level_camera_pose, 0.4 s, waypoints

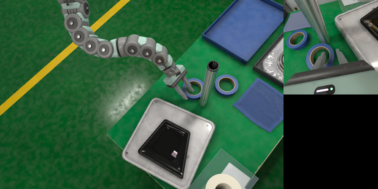R 94 1183 548, 50 75 -42, -64 0 -76, 42. Camera 1213, -10 90 42, 99 12 0
R523796387550575458436500424042

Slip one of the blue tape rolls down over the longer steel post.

R523798387550575458436500423000
